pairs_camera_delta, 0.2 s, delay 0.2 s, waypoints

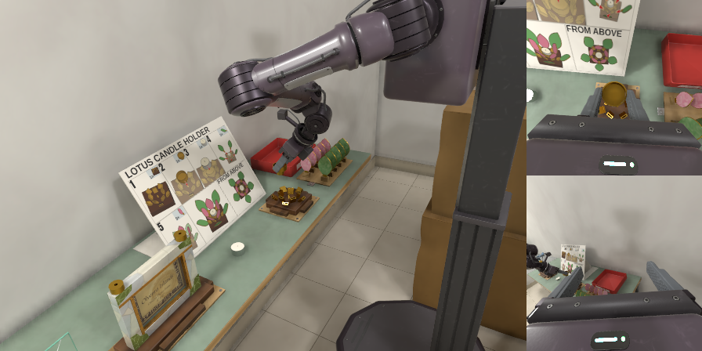R 463 -494 1462, -98 20 6, -2 -36 93, 110. L 55 -34 1207, -44 57 69, 54 -45 72, 42. Base. Camera 713, -9 -87 -48

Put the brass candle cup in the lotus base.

R: position x=+0 y=+0 z=+0 rotation rx=+0.1 ry=+0.0 rz=+0.0 | L: position x=+28 y=+41 z=+45 rotation rx=+0.0 ry=+0.1 rz=-0.1 grip=-10 | base forward=+0 left=-1 turn_left=+0.0
